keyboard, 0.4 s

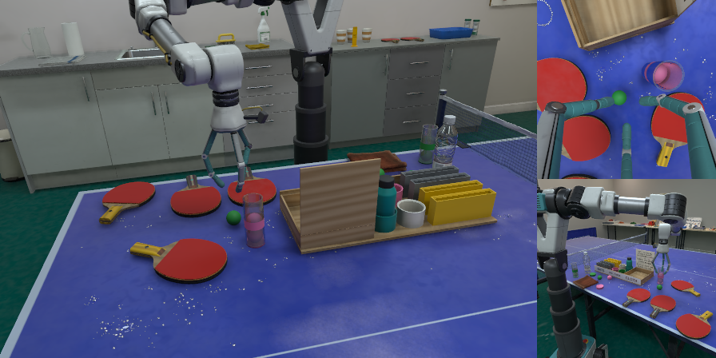R -105 442 885, 0 100 0, -57 0 -82, 47, tips 0 -30 199, 26 15 199, -25 15 199. Base. Camera 576, -2 44 90, 100 4 0

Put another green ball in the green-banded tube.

> a5 f52 w11 e2
